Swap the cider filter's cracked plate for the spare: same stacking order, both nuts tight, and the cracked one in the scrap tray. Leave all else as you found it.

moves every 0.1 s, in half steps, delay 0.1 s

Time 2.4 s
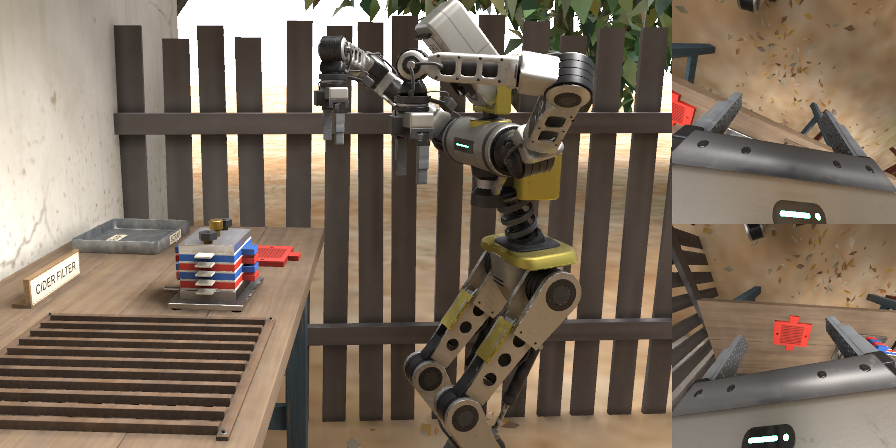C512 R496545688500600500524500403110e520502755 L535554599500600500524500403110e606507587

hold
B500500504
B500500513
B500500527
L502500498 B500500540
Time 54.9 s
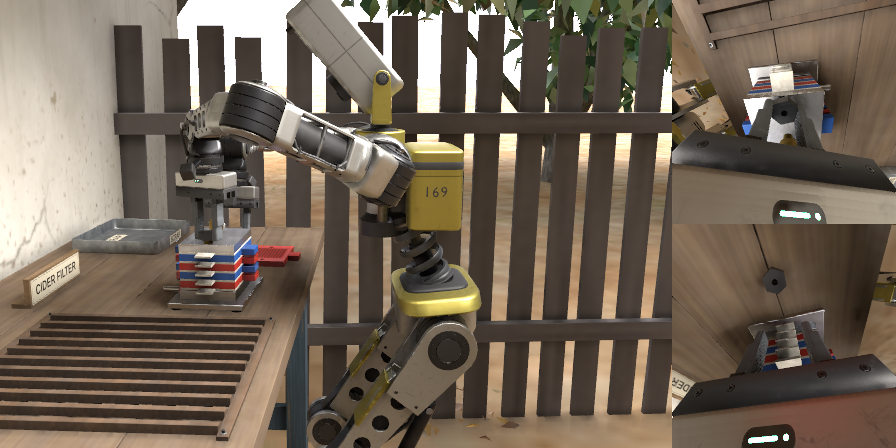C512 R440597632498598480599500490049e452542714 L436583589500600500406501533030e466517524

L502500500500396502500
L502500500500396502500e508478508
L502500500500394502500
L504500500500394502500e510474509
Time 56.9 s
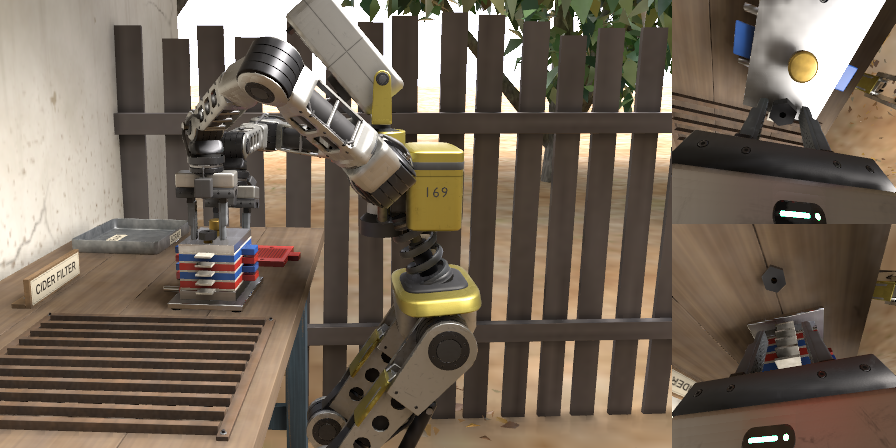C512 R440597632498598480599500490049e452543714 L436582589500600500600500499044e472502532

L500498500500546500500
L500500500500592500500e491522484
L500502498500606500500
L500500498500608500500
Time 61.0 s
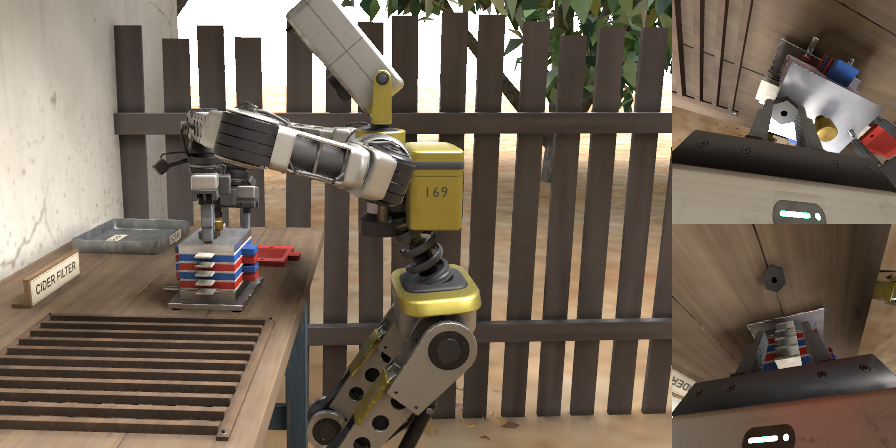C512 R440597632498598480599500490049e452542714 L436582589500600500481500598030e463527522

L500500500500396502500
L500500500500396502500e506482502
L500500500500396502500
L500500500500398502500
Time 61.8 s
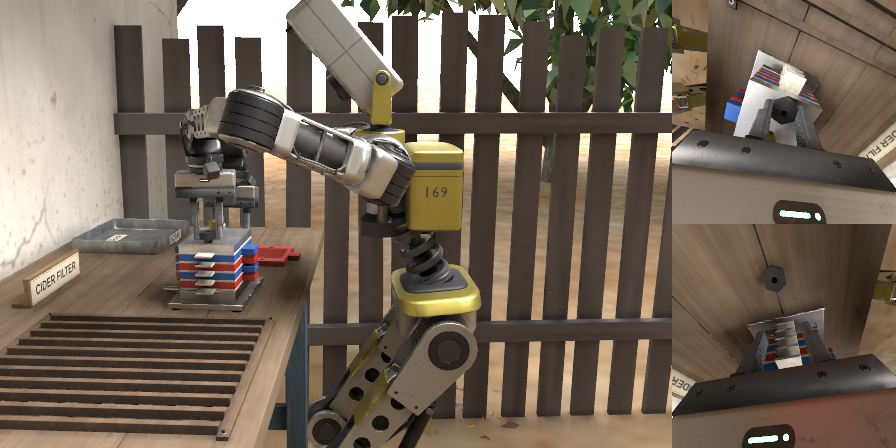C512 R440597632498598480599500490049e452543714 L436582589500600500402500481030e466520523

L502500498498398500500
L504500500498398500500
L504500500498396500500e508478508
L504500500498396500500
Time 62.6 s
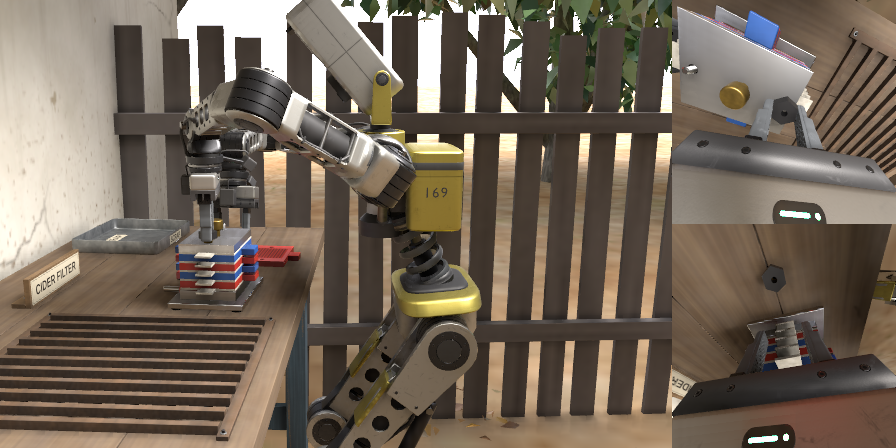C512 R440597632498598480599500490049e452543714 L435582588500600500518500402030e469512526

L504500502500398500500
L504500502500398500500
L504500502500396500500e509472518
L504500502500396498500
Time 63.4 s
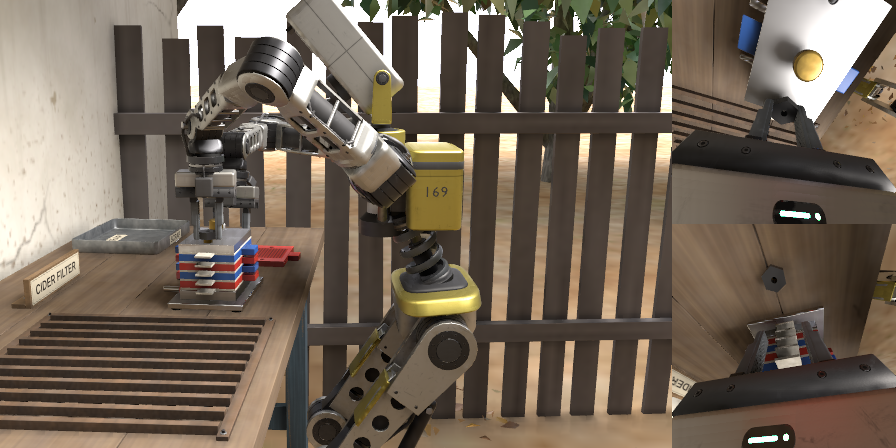C512 R440597632498598480599500490049e452543714 L436582588499600500599501510042e473502532

hold
hold
hold
L500500500500546498500
L500500500500590498500
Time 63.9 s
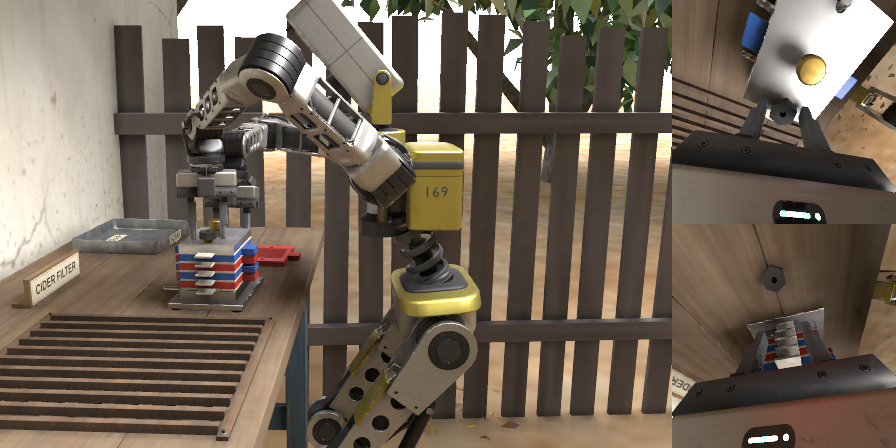C512 R440597632498598480599500490049e452543714 L436582589499600500599501515044e473501532

R500500500 L500500498500606500500e491526482
L500500498500608500500
L500500500500608500500
L500500500500608500500e491522488
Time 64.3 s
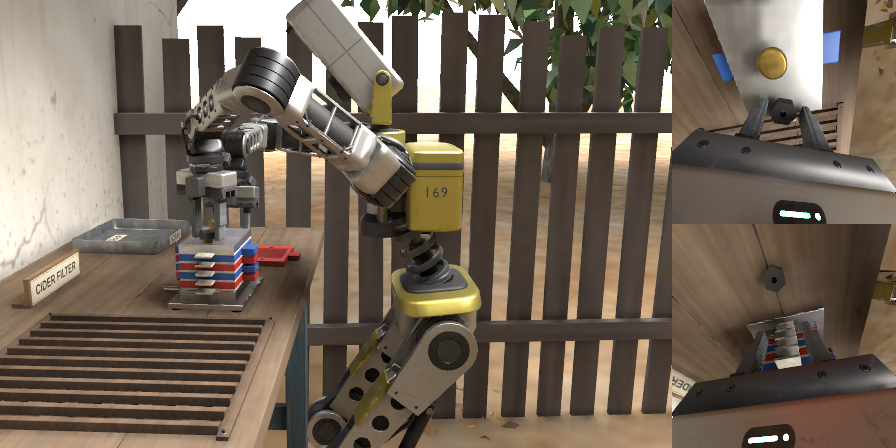C512 R441597632498598480599500490049e452543714 L436582588500600500583500444044e470507528

L500500500500608500500
L500500502500608500500
L500500500500608500500e492520492
L500500500500608500500
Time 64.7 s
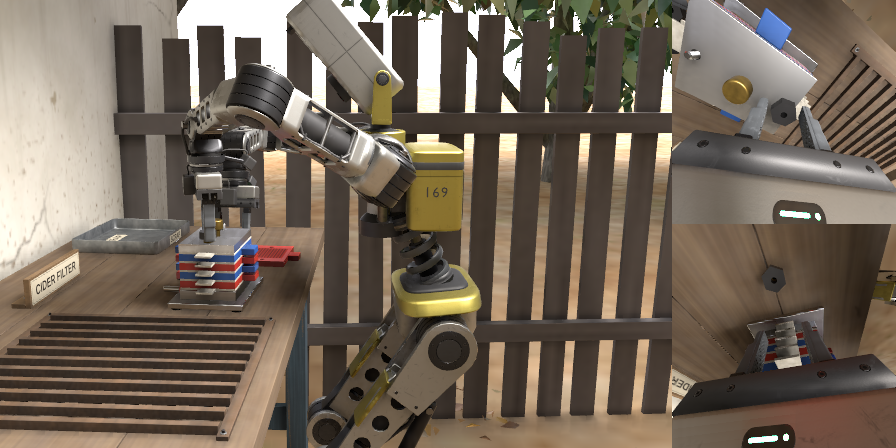C512 R441597632498598480599500490049e452543714 L436582589500600500515500401044e468513526

L500500500500608500500
L500502500500606500500e494518494
L500500500500606500500
L500498500498608500500
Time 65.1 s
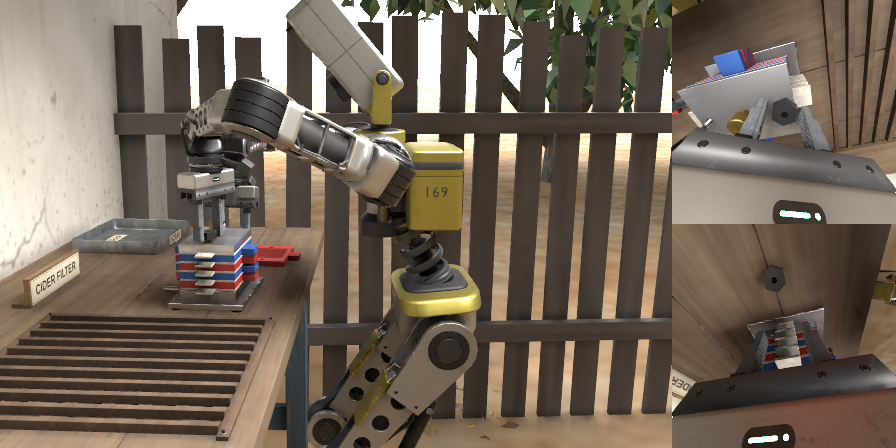C512 R440597632498598480599500490049e452543714 L436582589500600500438500421044e467517524

L500500500500608500500e494516498
L500502500500608500500
L500500500500608500500
L500500500500608500500e496514498
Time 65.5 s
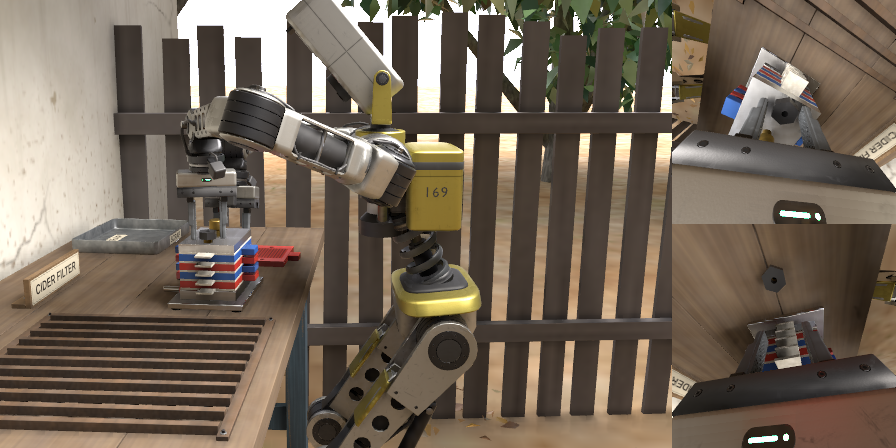C512 R441597632498598480599500490049e452543714 L436582589500600500400500492044e466521523

L500500500500608500500
L500500500500608500500
L500500498500608500500e496514498
L500500500500606500500
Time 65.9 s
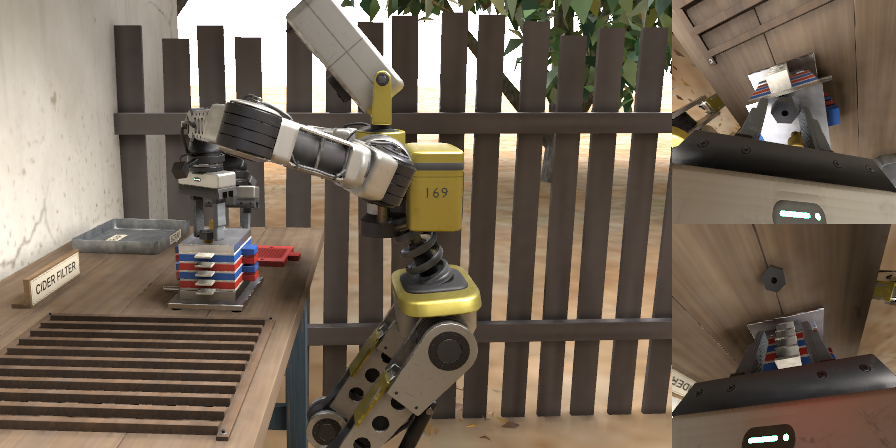C512 R441597632498598480599500490049e452543714 L436582589500600500426500567044e464525522

L500500500500606500500
L500502500500608500500e496512498
L500500500500608500500
L500500500500600500500
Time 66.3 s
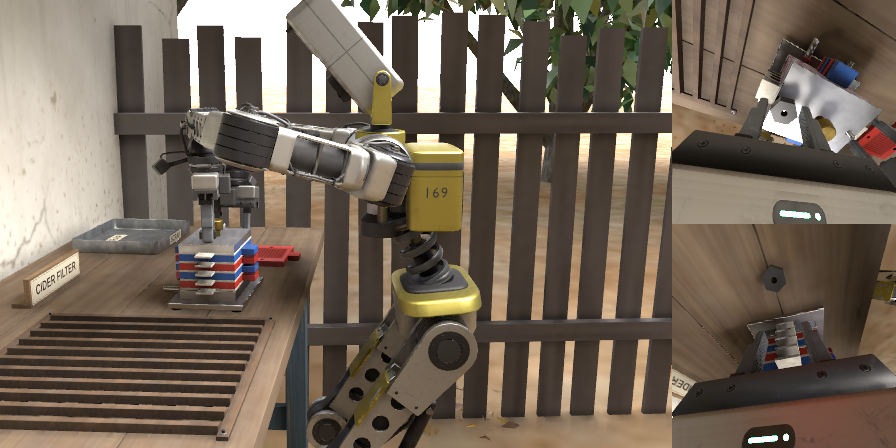C512 R440597632498598480599500490049e452543714 L436582588500600500498500600044e463528522

L500500500500562500500
L500500500500522500500
hold
hold
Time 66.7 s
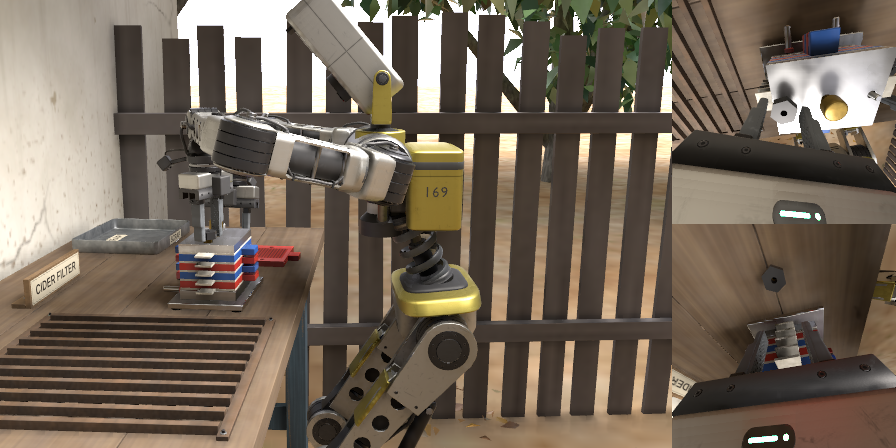C512 R441597632498598480599500490049e452543714 L436582588500600500545500589044e463530522

L500500500500500500460
L500500500500500500460
L500500502500500500469
hold
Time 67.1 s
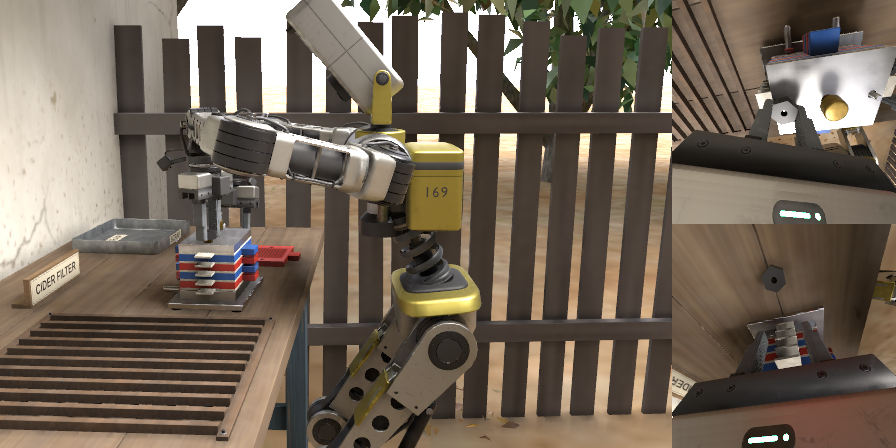C512 R440597632498598480599500490049e452543714 L436582588500600500545500589030e463530522

L500500502500492500500e502492500
L500500502500454500500e504488500
L500500502500414500500
L500500502500396500500
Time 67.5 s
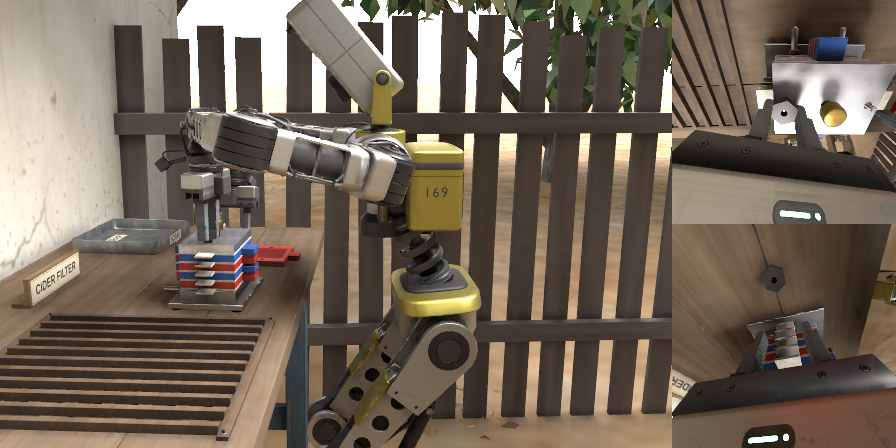C512 R441597632498598480599500490049e452543714 L436582588500600500523500597030e463529522

L500500500500392502500e506480502
L500500500500392502500
L500500500500392500500
L500500500500392500500e504484504
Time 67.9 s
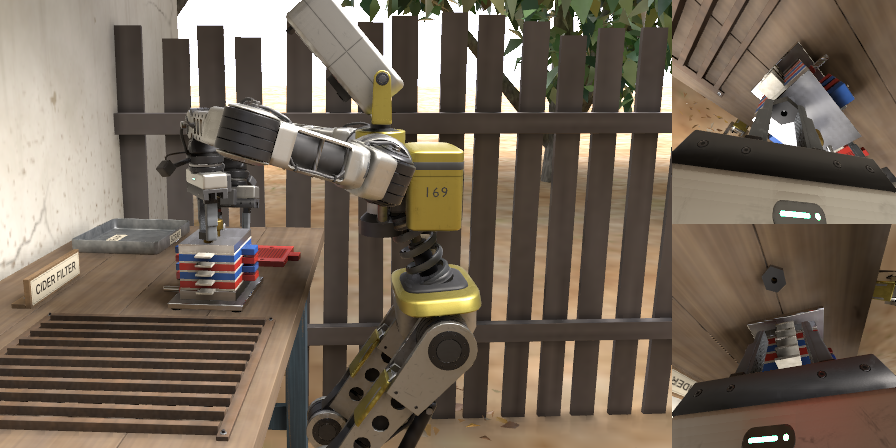C512 R440597632498598480599500490049e452543714 L436582589500600500445500583030e464526522

L500500500500392500500
L502500500500390500500
L502500500500390500500e506482504
L502500500500392500500
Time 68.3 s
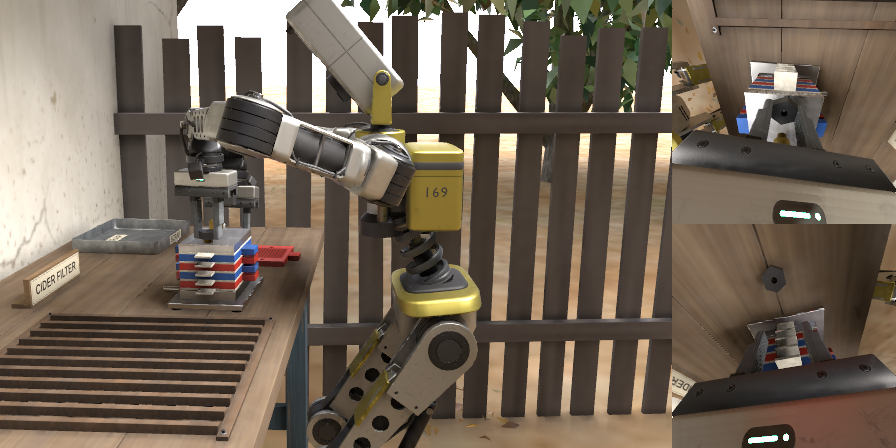C512 R440597632498598480599500490049e452543714 L436582589500600500401500516030e465523523

L502500500500392500500
L502500500500392500500e506480506
L502500500500392500500
L504500500500392500500
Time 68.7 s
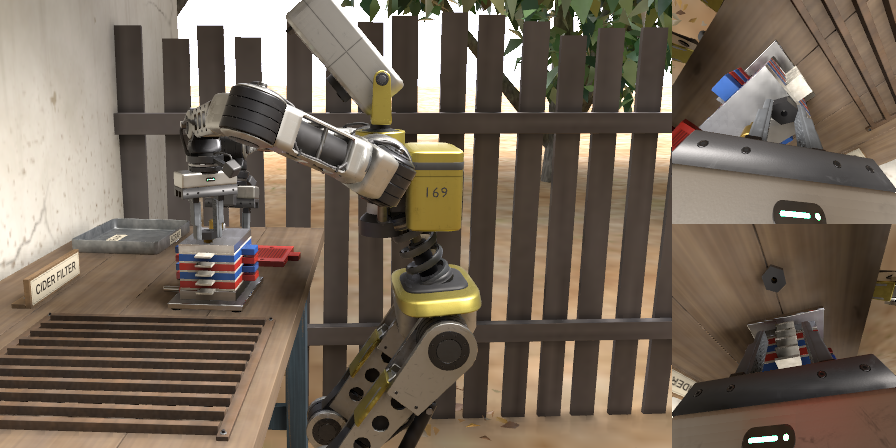C512 R440597632498598480599500490049e452543714 L436582589500600500421500439030e466519524

L504500500500392500500e508478508
L504500500500392500500
L504500500500392500500
L504500500500392500500e508474510
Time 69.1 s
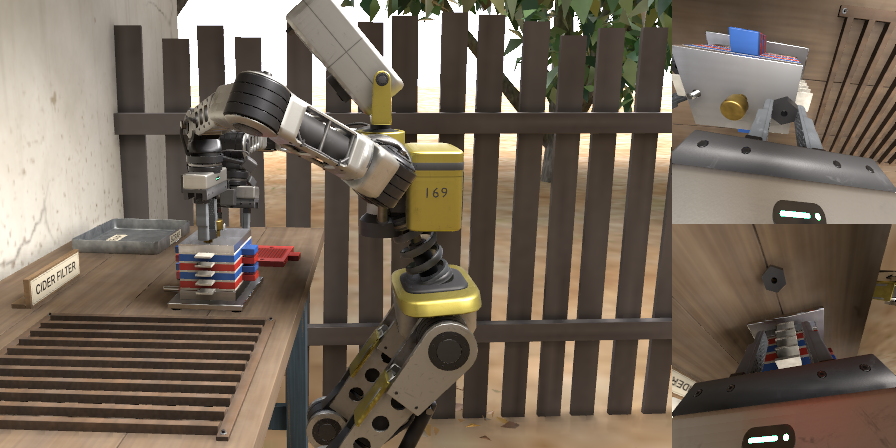C512 R440597632498598480599500490049e452543714 L435582588500600500491500400030e468514525

L504500500500392500500
L504500502500392500500
L504500502500392500500e511474513
L504500502500392500500
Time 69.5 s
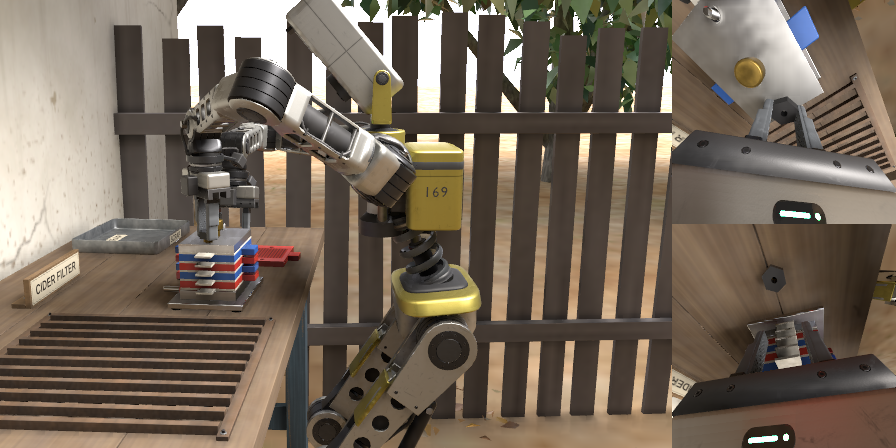C512 R440597632498598480599500490049e452542714 L436582588500600500567500426030e469510527

L504500502500392500500e511472517
L504500502500394500500
L502500502500400500514e511472519
L502500502500438500500
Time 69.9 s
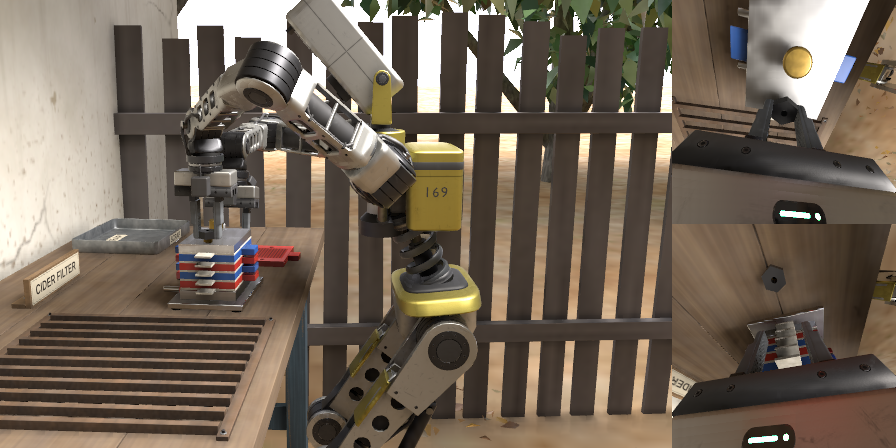C512 R440597632498598480599500490049e452543714 L436582588500600500600500497030e472504530

L502500502500478500500
hold
hold
hold
L500500500500546500500
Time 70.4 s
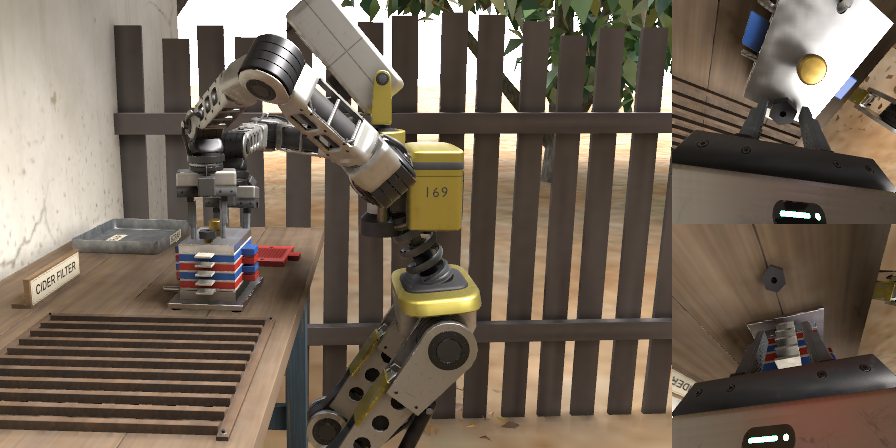C512 R441597632498598480599500490049e452543714 L436582589500600500599500516044e473501532

L500500500500592500500
L500500500500608500500e489526483
L500500500500608500500
L500500500500608500500e491524486
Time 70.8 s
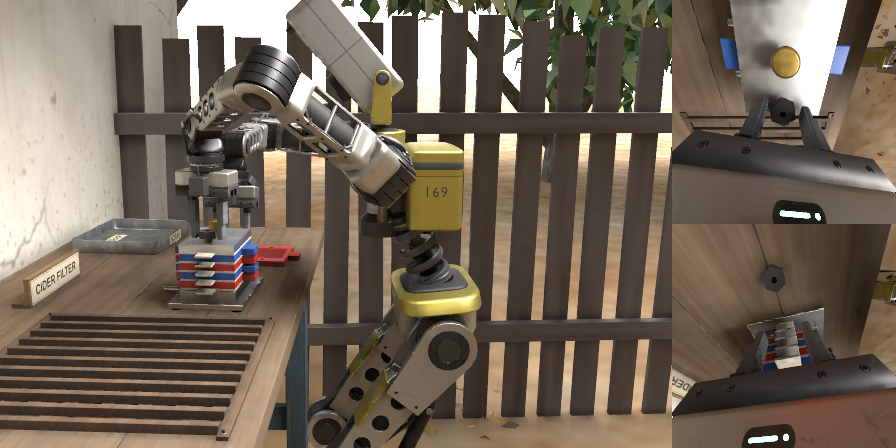C512 R440597632498598480599500490049e452543714 L436582589500600500593500462044e471506529

L500500500500608500500
L500500500500608500500
L500500500500608500500e492522490
L500500500500608500500
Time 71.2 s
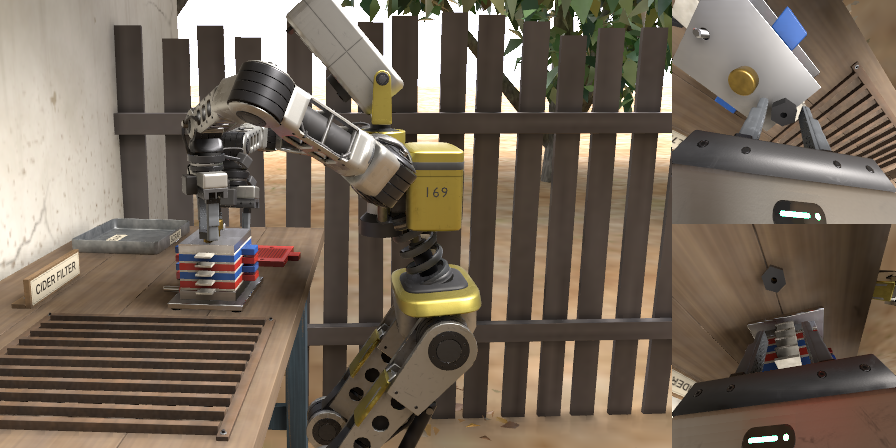C512 R441597632498598480599500490049e452543714 L436582589500600500535500406044e469512526

L500500500498608500500e492518494
L500500500500608500500
L500500500500608500500e494518494
L500500500500608500500
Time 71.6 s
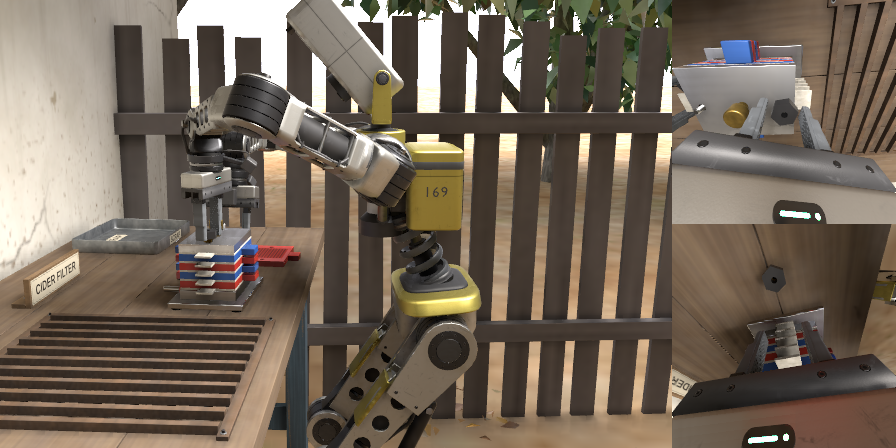C512 R440597632498598480599500490049e452542714 L436582589500600500456500410044e467516524

L500500500500610500500
L500502500500610500500e494516498
L500500500498608500500
L500500500498608500500
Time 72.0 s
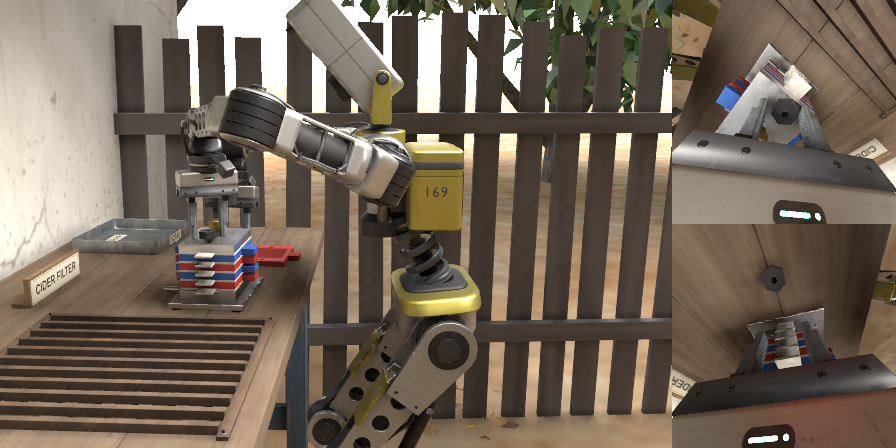C512 R440597632498598480599500490049e452543714 L436582589500600500404500472044e466520523

L500500500500608500500e496516496
L498500500500608500500
L500500500500608500500
L500500500500608500500e496512498
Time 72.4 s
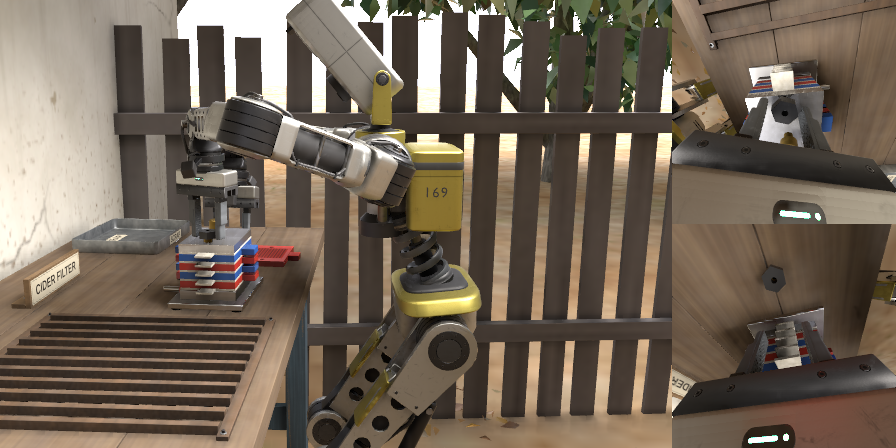C512 R441597632498598480599500490049e452543714 L436582589500600500414500552044e465524522

L500500500500608500500
L500500500500608500500
L500502500500608500500e498512498
L500500500500608500500
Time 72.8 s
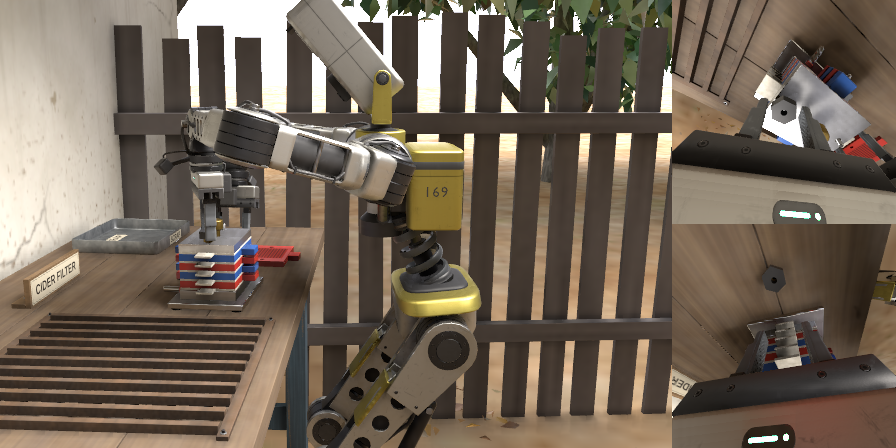C512 R441597632498598480599500490049e452542714 L436582589500600500479500598044e463528522

L500498500500602500500
L500500500500564500500
hold
hold
